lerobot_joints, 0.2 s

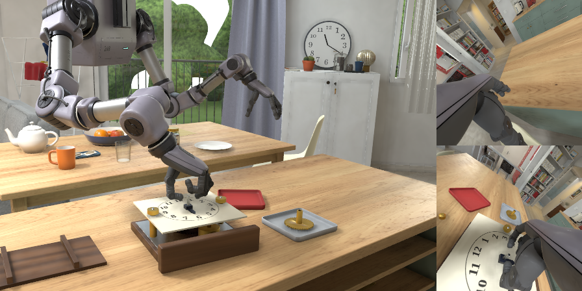R joints 23 40 76 61 -73 -41, 551 -500 947, 0 0 -100, 86 51 0, 15, tips 15 25 108, 23 67 110, 5 44 74, -11 40 66, -27 38 59. L joints 20 2 109 2 -93 1, 550 280 1026, 0 0 -100, -100 0 0, 96, tips 15 12 123, 26 -105 124, 5 -106 125, -16 -106 122, -40 -102 103. Torso joints 537. Base. Camera 889 -1375 1301, -29 93 -23, 95 30 2
{"right_j1.pos": 23.1, "right_j2.pos": 39.6, "right_j3.pos": 75.8, "right_j4.pos": 60.8, "right_j5.pos": -73.2, "right_j6.pos": -41.3, "right_grip.pos": 16, "right_thumb_x.pos": 15.0, "right_thumb_y.pos": 25.4, "right_thumb_z.pos": 108.1, "right_index_x.pos": 22.7, "right_index_y.pos": 67.2, "right_index_z.pos": 109.9, "right_middle_x.pos": 5.0, "right_middle_y.pos": 43.7, "right_middle_z.pos": 73.7, "right_ring_x.pos": -11.3, "right_ring_y.pos": 40.2, "right_ring_z.pos": 65.7, "right_little_x.pos": -27.1, "right_little_y.pos": 37.7, "right_little_z.pos": 59.2, "left_j1.pos": 20.2, "left_j2.pos": 2.0, "left_j3.pos": 109.4, "left_j4.pos": 1.9, "left_j5.pos": -92.6, "left_j6.pos": 0.7, "left_grip.pos": 100, "left_thumb_x.pos": 15.0, "left_thumb_y.pos": 12.0, "left_thumb_z.pos": 123.1, "left_index_x.pos": 25.9, "left_index_y.pos": -105.4, "left_index_z.pos": 124.4, "left_middle_x.pos": 5.0, "left_middle_y.pos": -106.2, "left_middle_z.pos": 125.3, "left_ring_x.pos": -16.1, "left_ring_y.pos": -106.3, "left_ring_z.pos": 121.7, "left_little_x.pos": -39.7, "left_little_y.pos": -102.0, "left_little_z.pos": 103.2, "t1.pos": 536.5, "forward.pos": 0.0, "left.pos": 0.0, "turn_left.pos": 0.0}

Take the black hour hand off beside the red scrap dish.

{"right_j1.pos": 23.1, "right_j2.pos": 38.6, "right_j3.pos": 73.9, "right_j4.pos": 60.0, "right_j5.pos": -72.4, "right_j6.pos": -42.8, "right_grip.pos": 8, "right_thumb_x.pos": 15.0, "right_thumb_y.pos": 30.4, "right_thumb_z.pos": 108.1, "right_index_x.pos": 21.7, "right_index_y.pos": 62.2, "right_index_z.pos": 109.0, "right_middle_x.pos": 5.0, "right_middle_y.pos": 43.8, "right_middle_z.pos": 73.5, "right_ring_x.pos": -11.6, "right_ring_y.pos": 40.3, "right_ring_z.pos": 65.0, "right_little_x.pos": -27.2, "right_little_y.pos": 37.4, "right_little_z.pos": 58.7, "left_j1.pos": 20.2, "left_j2.pos": 2.0, "left_j3.pos": 109.4, "left_j4.pos": 1.9, "left_j5.pos": -92.6, "left_j6.pos": 0.7, "left_grip.pos": 100, "left_thumb_x.pos": 15.0, "left_thumb_y.pos": 12.0, "left_thumb_z.pos": 123.1, "left_index_x.pos": 25.9, "left_index_y.pos": -105.4, "left_index_z.pos": 124.4, "left_middle_x.pos": 5.0, "left_middle_y.pos": -106.2, "left_middle_z.pos": 125.3, "left_ring_x.pos": -16.1, "left_ring_y.pos": -106.3, "left_ring_z.pos": 121.7, "left_little_x.pos": -39.7, "left_little_y.pos": -102.0, "left_little_z.pos": 103.2, "t1.pos": 536.5, "forward.pos": 0.0, "left.pos": 0.0, "turn_left.pos": 0.0}
